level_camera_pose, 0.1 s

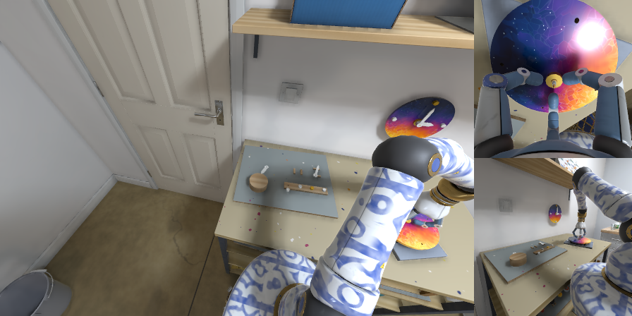R 618 632 274, 0 100 0, -17 0 -99, 35, tips 0 -26 132, 22 12 133, -22 13 133. Base. Camera 686, 0 74 67, 100 0 0
R654658318500600500483500401035t500500500i500500500m500500500 B500500500

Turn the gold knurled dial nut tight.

R647654322500600500487500401035t500501500i499500500m500499499
